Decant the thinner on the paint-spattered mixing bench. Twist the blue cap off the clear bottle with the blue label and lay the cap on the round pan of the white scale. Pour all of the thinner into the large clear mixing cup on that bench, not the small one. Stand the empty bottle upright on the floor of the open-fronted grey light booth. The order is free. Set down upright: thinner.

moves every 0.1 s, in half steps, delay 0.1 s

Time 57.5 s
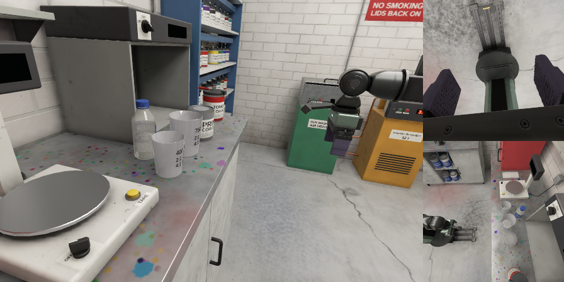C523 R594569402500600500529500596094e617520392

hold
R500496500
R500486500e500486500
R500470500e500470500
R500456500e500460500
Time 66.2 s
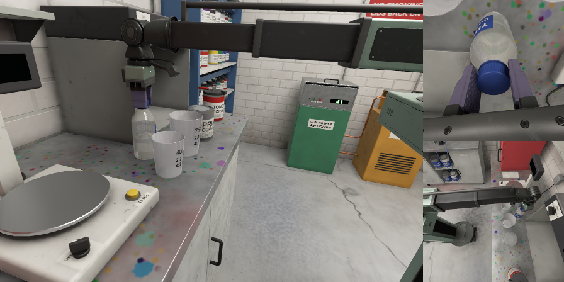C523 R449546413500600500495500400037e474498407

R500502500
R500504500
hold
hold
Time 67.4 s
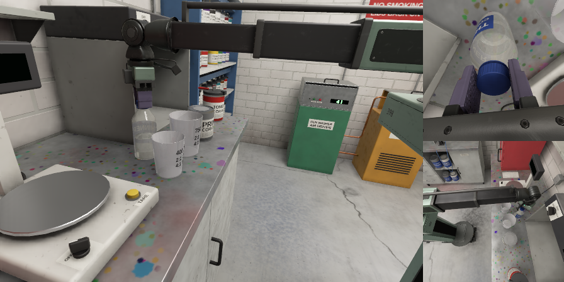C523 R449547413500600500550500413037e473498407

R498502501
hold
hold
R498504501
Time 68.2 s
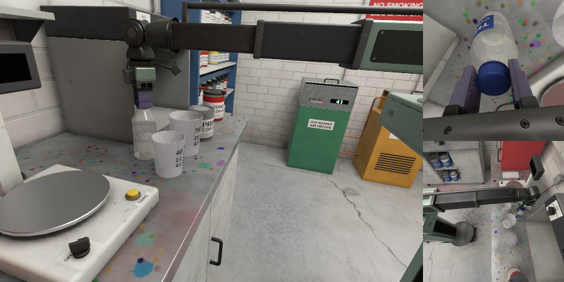C523 R449547413499600500552501415037e473498407

R498506501499476498500
R498504501499462498500
R496504502502452499500
R496504502502448499500
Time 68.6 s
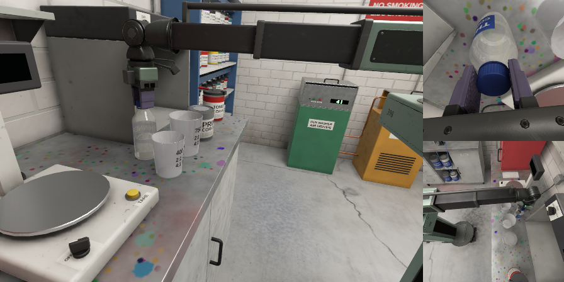C523 R450547412499600500573501431037e474499407

R496504502499450498500
R496504502500468500500
hold
hold
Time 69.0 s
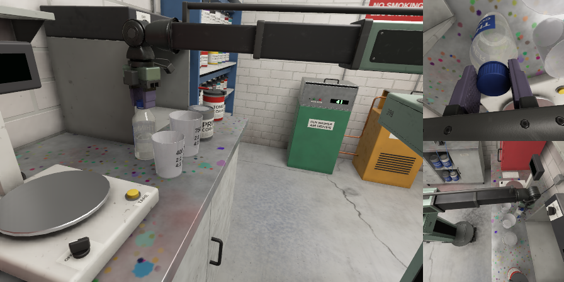C523 R450547412500600500587500450037e474499407

hold
R496506502
R496508502
hold
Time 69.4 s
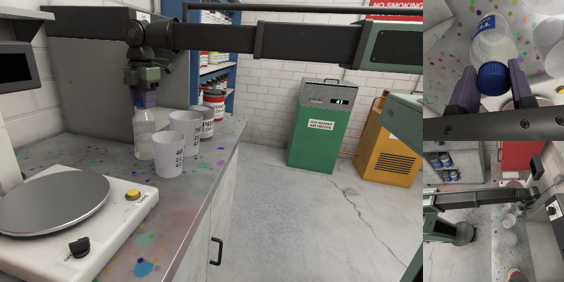C523 R450547412499600500587501450037e474499407

hold
hold
R494508500500490496500
R494504500501480497500
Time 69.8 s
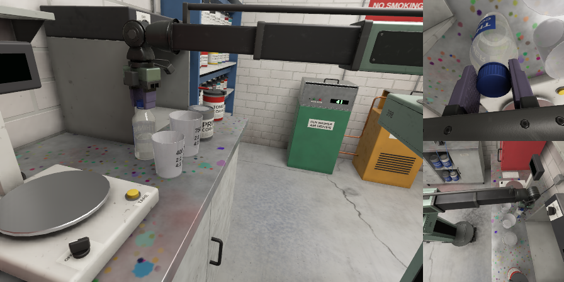C523 R450547413500600500587500451037e474499407

R494504500500470500500
R494502500500462500500
R496502502500458500500
R496502502500460500500
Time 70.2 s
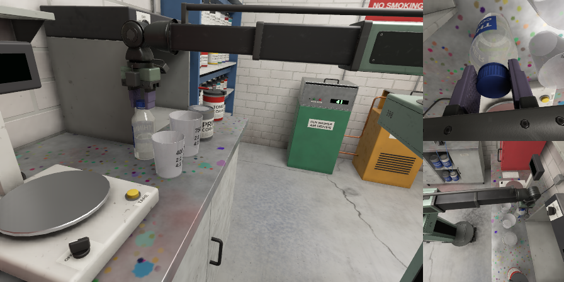C523 R449548413500600500596500473037e473499407

R496502502500474500500
hold
hold
R498502501500500500510
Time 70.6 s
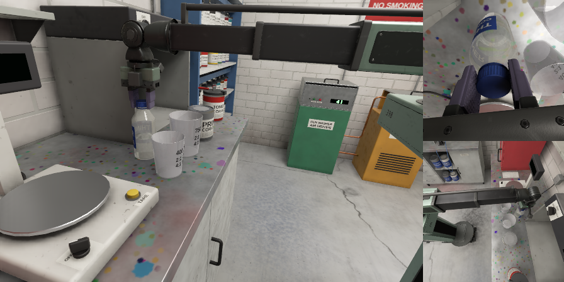C523 R449548413500600500599500488037e473499407

R498502501500500500509
hold
hold
hold
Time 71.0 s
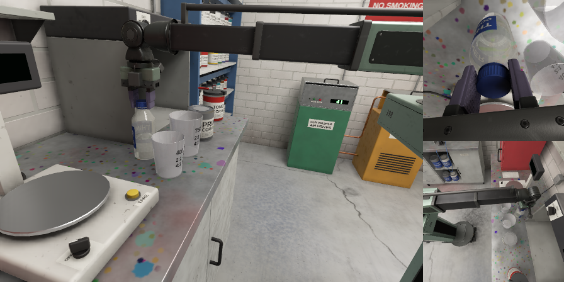C523 R449548413500600500599500488037e473499407

R498502501
hold
hold
hold
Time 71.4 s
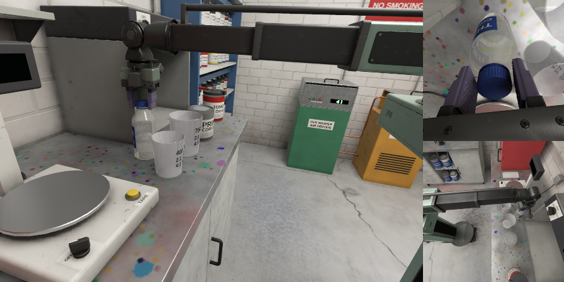C523 R449548413500600500599500488046e473499407

R500496500
R500484500e499484498
R500470500e499470498
R500464500e500466500
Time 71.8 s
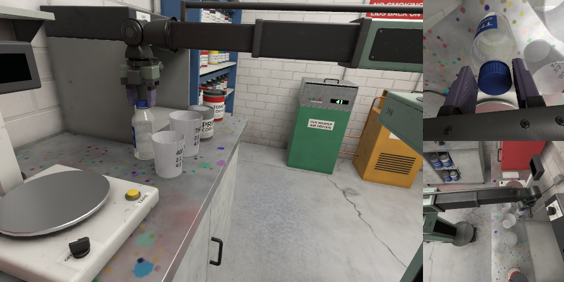C523 R449544413500600500599500488046e473496407

R500474500e500474500
hold
hold
hold
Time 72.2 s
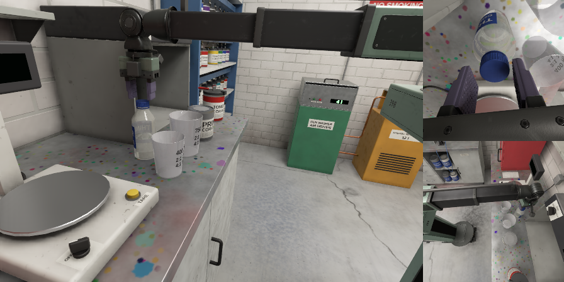C523 R449541413500600500599500488046e473492407

hold
R500500500500500500481
hold
hold
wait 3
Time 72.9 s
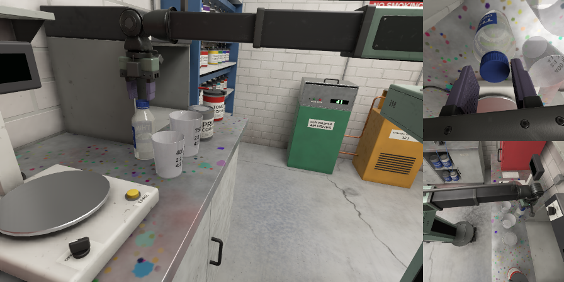C523 R449541413500600500599500488028e473492407

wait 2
R500502500
R500508500e500508500
R500514500e500514500
R500512500e500512500
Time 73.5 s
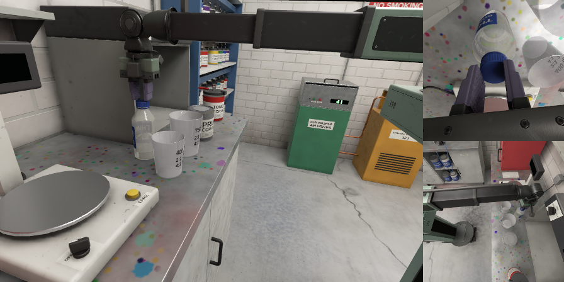C523 R449542413500600500599500488027e473494407

hold
hold
hold
R498506501501498497500
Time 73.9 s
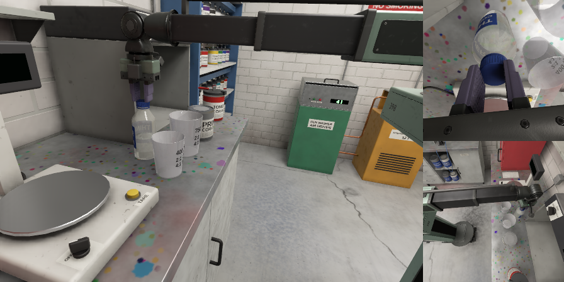C523 R449543413499600500599501488027e473494407

R498506501501486497500
R498506501499472498500
R496506502499456498500
R497506503502442499500
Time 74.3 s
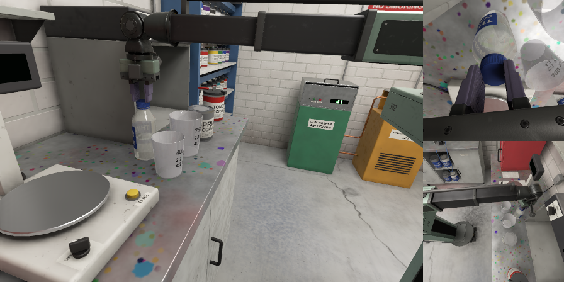C523 R449543412500600499600500503027e473495407

R495506504502436499500
R493506503499502498500
hold
hold
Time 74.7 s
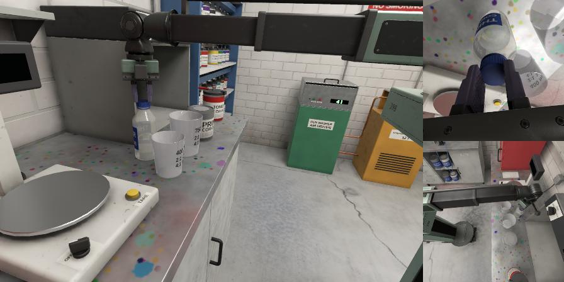C523 R450543412500600499597500523027e473495407

hold
hold
hold
hold
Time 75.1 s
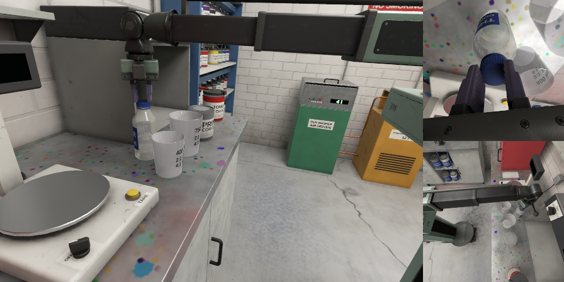C523 R450543412500600499598500519027e473495407

R493504503
hold
hold
hold
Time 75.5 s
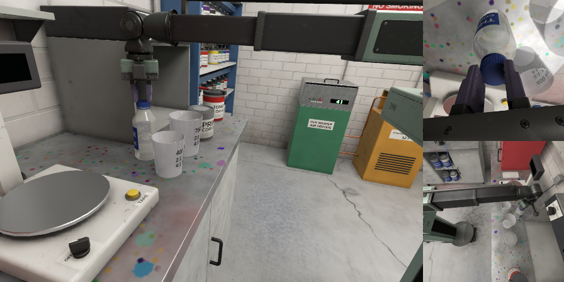C523 R450543412501600499598500519027e473494407

R493504503501496502500
R493504503503490501500
R493504503503484501500
R493504503501478502500
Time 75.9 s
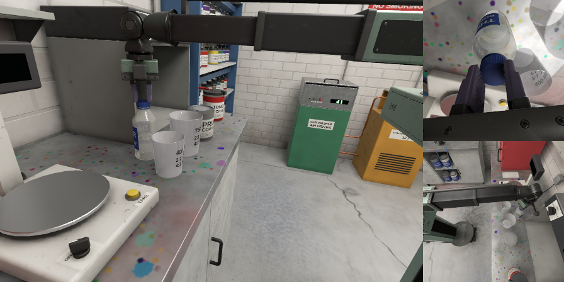C523 R449543412500600500597500524027e473494407

R493504503501474502500
R493504503500470500500
R493504503500470500500
R493504503501470502500
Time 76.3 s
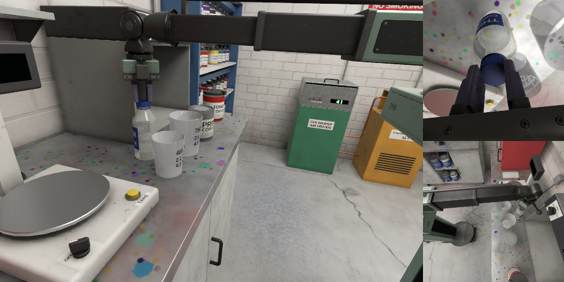C523 R449542412500600500590500544027e473494407

R494504502501474502500
R493504503501480502500
R493504503500488500500
hold
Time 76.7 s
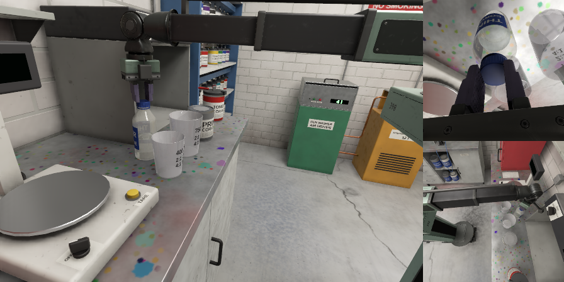C523 R449542412500600500582500557027e473494407

hold
hold
R493500503
R493494503e502490499
R494492502e502488499
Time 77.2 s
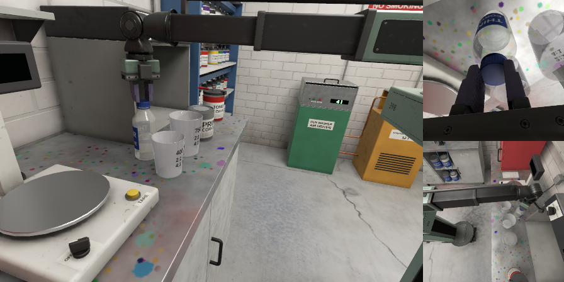C523 R449542412500600500582500557027e473493407

hold
hold
hold
R502498499500514500529
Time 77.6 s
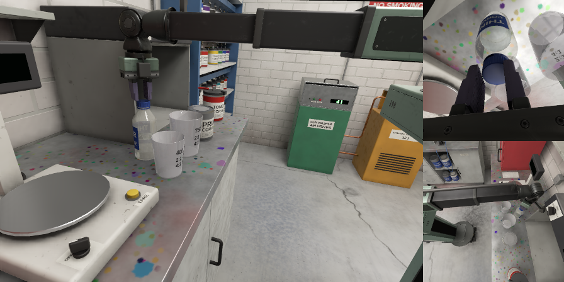C523 R448541412500600500582500557027e473493407

R502498499500532500500
R500500500500554500500
R500502500500574500500
R502500499500584500500
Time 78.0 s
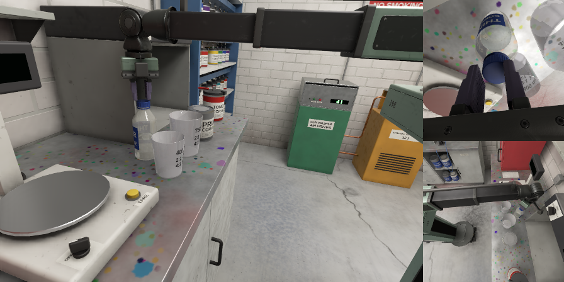C523 R449541412500600500596500529033e473493407

R502500499500586500500
R502500499500588500500
R500500500500588500500
R500500500501588502500
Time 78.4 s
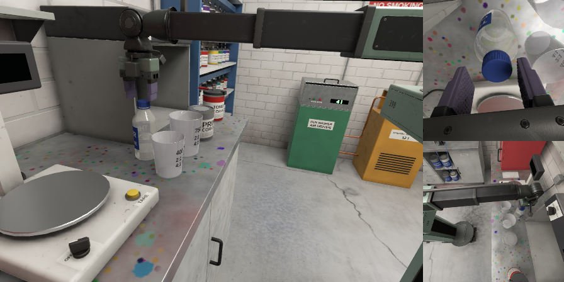C523 R449541412500600500596500470056e473493407

R502500499501588502500
R502500499500588500500
R502500499500588500500
R500500500500584500500
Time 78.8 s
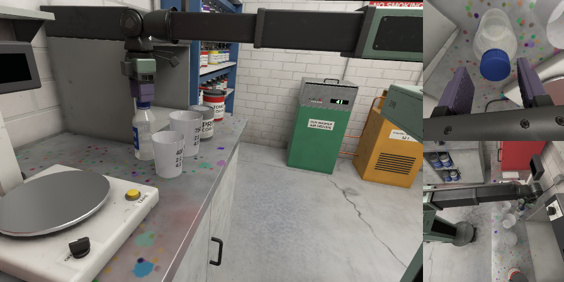C523 R449541412500600501548501412056e474493406

R502500499500576500500
R500500500500556500500
R500500500500534500500
R500500500500516500500
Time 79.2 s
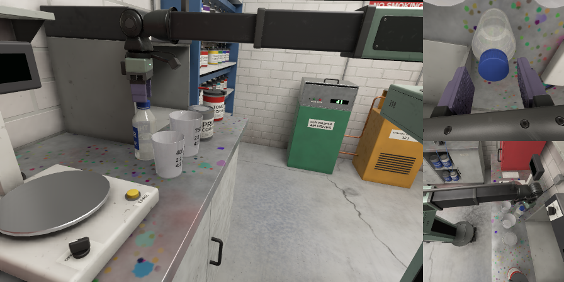C523 R449541412500600501503501400056e474493406

hold
hold
hold
R500508500e501508502
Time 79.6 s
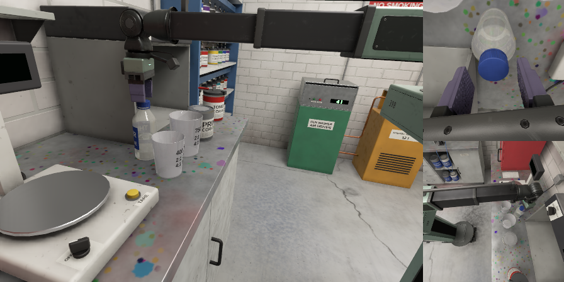C523 R449541412500600501495501400056e474493406

R500520500e501520502
R500526500e500526500
R500518500e500518500
hold
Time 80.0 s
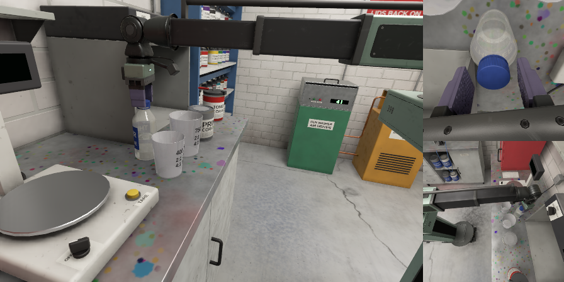C523 R449545412500600501496501400056e474496406

hold
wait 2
R502500499498500501500
R504500500498500501460
R503500501500500500460
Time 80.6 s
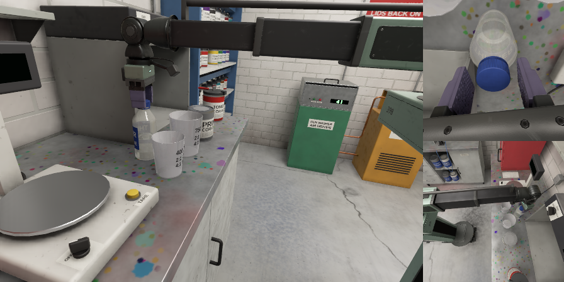C523 R449546412500600500496500400056e474497406

R500500500500500500460
hold
R500500500500500500460
R500500500500500500463
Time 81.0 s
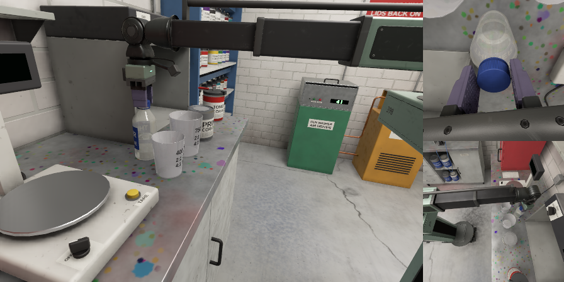C523 R450546412500600500496500400037e474497406

hold
hold
hold
R500502500
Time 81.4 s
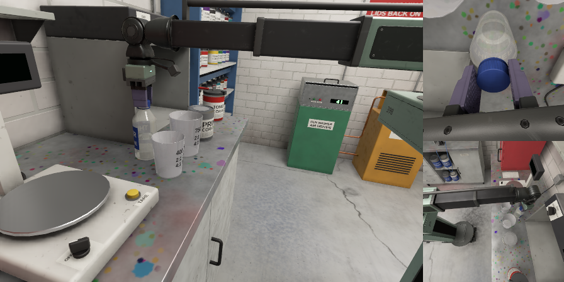C523 R450546412500600500496500400036e474497406

hold
hold
hold
R500502500500484500500
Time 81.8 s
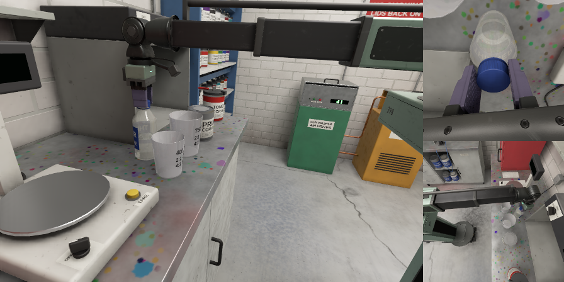C523 R450546412500600500496500400036e474497406

R500502500500466500500
R500502500500446500500
R500502500500430500500
R500502500500412500500
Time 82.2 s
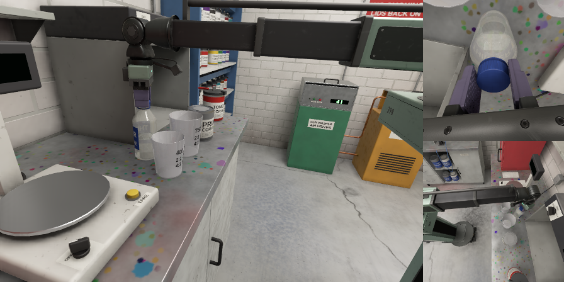C523 R450546412499600500520500402036e474497406

R498502501499398498500
R498502501499394498500
R500504500500392500500
R501504502500392500500
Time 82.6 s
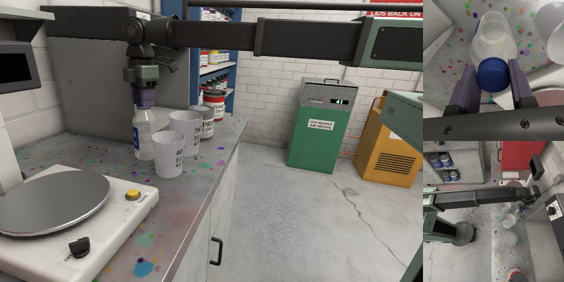C523 R450545412500600500586500449036e474497406

R498504501500392500500
R498504501502392499500
R498504501501392497500
R498504501501392497500
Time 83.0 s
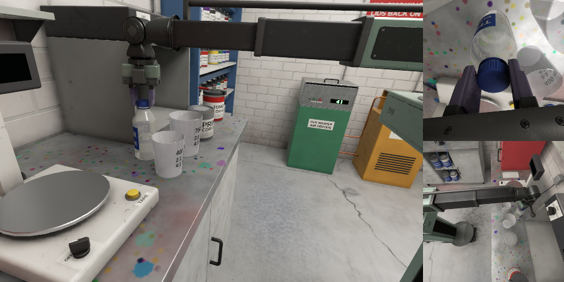C523 R450545412499600500596501529037e474497406

R499504503499392498500
R498504501499392498500
R498504501502392499500
R498504501502390499500
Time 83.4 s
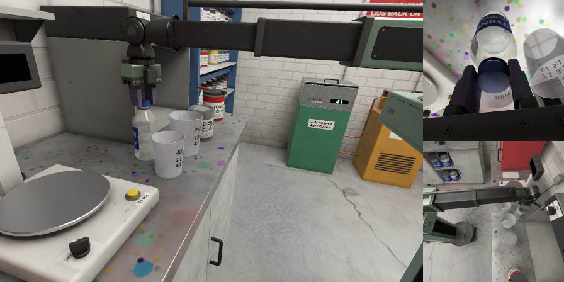C523 R450546412499600499553501585037e474497407

R498504501500392500500
R498504501499392498500
R498504501501392497500
R498504501502392499500
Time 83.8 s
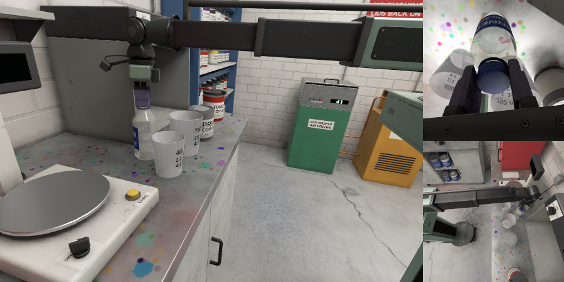C523 R450546412499600500473500596037e474497407

R498504501500392500500
R498504501499392498500
R498504501501394497500
R498504501500406500500
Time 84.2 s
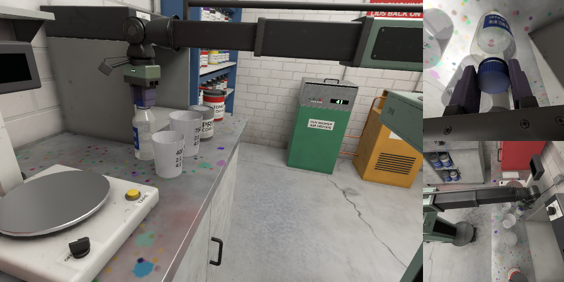C523 R450546412499600500411500546037e474497407

R498502501500422500500
R498502501502454499500
hold
R500502500500496500500
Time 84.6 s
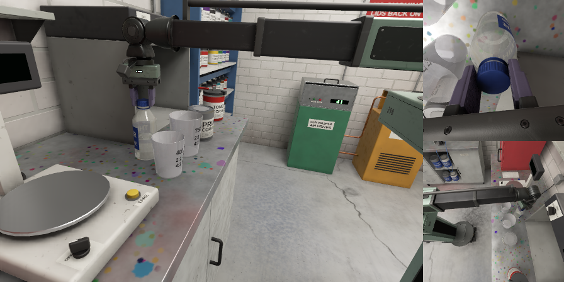C523 R450546412499600500400499492036e474497407

hold
hold
hold
R498492501e499490498
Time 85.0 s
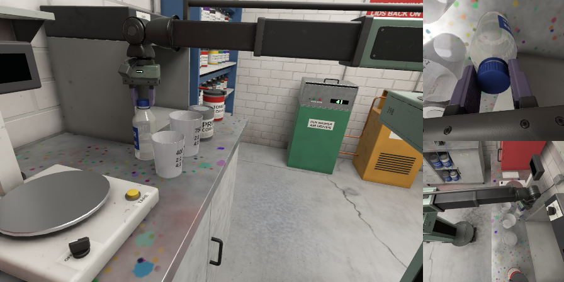C523 R450546412499600499400499491036e474497407

R498478501e499476498
R502464499e499464498
R502462499e499464498
R500476500e498474501
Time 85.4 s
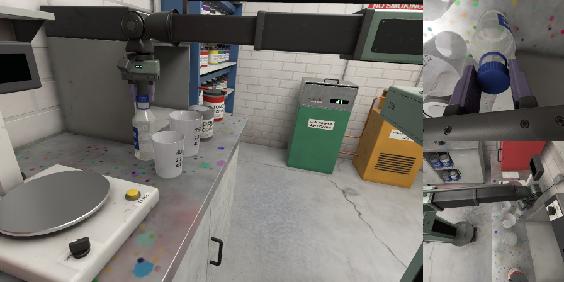C523 R450540412499600500400499490036e475491407

hold
R500500500
hold
hold
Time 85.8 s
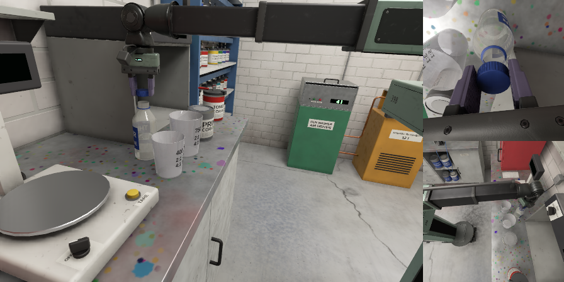C523 R450538412499600500400499491036e475490407

R497500486502508499500
R492500471501518497500
R484500446499534498500
R478500420500548500500
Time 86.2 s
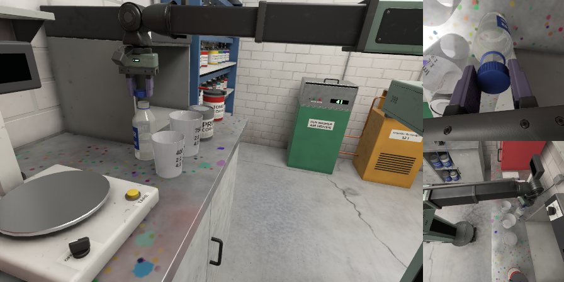C523 R449538407500600500400500501036e472490401

R475500402500558500500
R472500395500564500500
R471500393500566500500
R471500393500566500500
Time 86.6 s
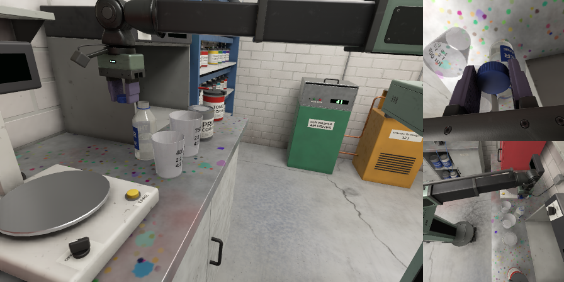C523 R444538389501600501408500540036e468490386

R471500391498566501500
R471500393498566501500
R471500393500564500500
R473500397500562500500
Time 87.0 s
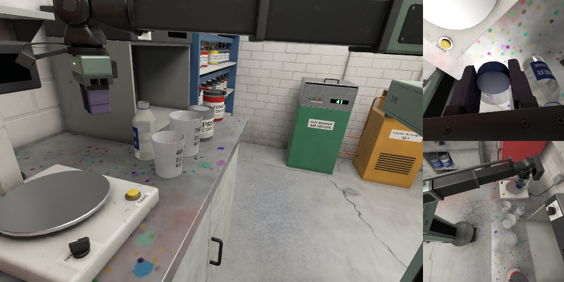C523 R437538361501600500444500583036e460490359

R476500410500556500500
R479500428498546501500
R487500451498532501500
R492500471500518500500
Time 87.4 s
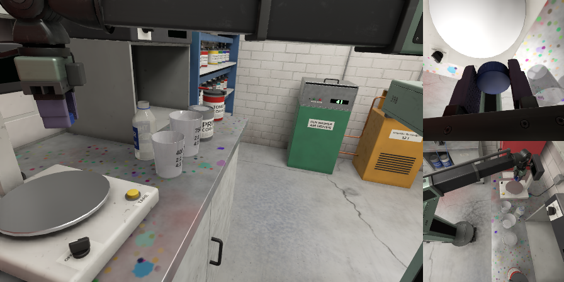C523 R431538343501600500481500598036e456490345

R497500488500508500500
hold
R500500500
hold
